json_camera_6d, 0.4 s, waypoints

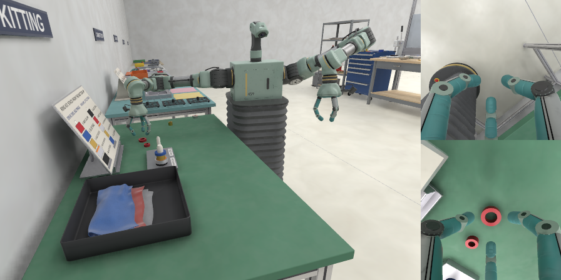R -361 -44 1329, 5 93 36, 85 -23 47, 59, tips 0 -37 147, 33 19 147, -32 19 146. L 517 -97 1113, 6 98 20, 5 20 -98, 38, tips 0 27 146, 23 -13 146, -23 -13 146. Base. Camera 481, -5 -93 -37
{"right": {"position": [-0.361, -0.044, 1.329], "rotation": [-0.520, -0.286, 0.805, 0.853, -0.228, 0.470], "gripper": 0.059, "thumb": [0.000, -0.037, 0.147], "index": [0.033, 0.019, 0.147], "middle": [-0.032, 0.019, 0.146]}, "left": {"position": [0.517, -0.097, 1.113], "rotation": [0.997, -0.070, 0.039, 0.052, 0.198, -0.979], "gripper": 0.038, "thumb": [0.000, 0.027, 0.146], "index": [0.023, -0.013, 0.146], "middle": [-0.023, -0.013, 0.146]}, "base": [0.000, 0.000, 0.000]}

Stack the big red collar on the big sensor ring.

{"right": {"position": [-0.362, -0.009, 1.341], "rotation": [-0.520, -0.285, 0.805, 0.853, -0.228, 0.470], "gripper": 0.060, "thumb": [0.000, -0.037, 0.146], "index": [0.033, 0.019, 0.147], "middle": [-0.032, 0.019, 0.146]}, "left": {"position": [0.517, -0.097, 1.113], "rotation": [0.997, -0.071, 0.039, 0.052, 0.197, -0.979], "gripper": 0.037, "thumb": [0.000, 0.028, 0.146], "index": [0.023, -0.013, 0.146], "middle": [-0.024, -0.013, 0.146]}, "base": [0.000, 0.000, 0.000]}
